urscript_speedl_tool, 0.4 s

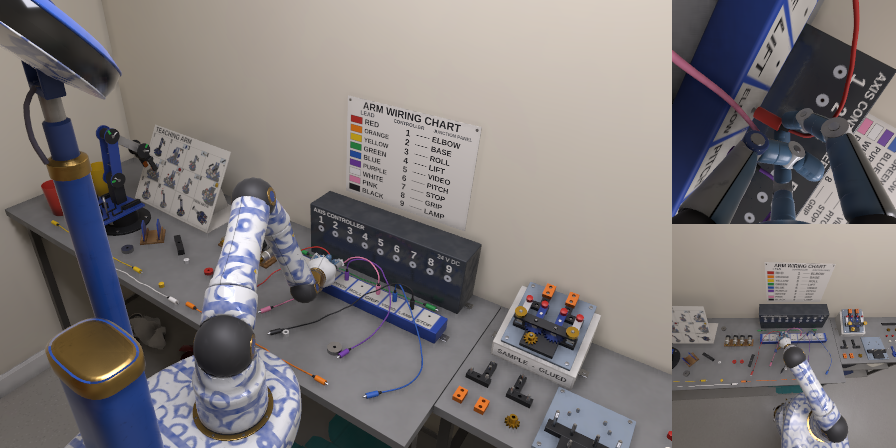R -9 962 1317, 26 33 91, 17 -94 29, 15, tips 0 28 101, 8 1 143, -9 3 144. Base. Camera 1841, 0 53 85, 100 -1 0

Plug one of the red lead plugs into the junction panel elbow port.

speedl(in_tool([-0.006, -0.024, 0.007, 0.00, 0.00, 0.00]), a=5)
rq_move(227)
set_thumb([0.000, 0.000, 0.000])
set_index([0.000, 0.000, 0.000])
set_middle([0.000, 0.000, 0.000])
set_base([0.000, 0.000, 0.000])
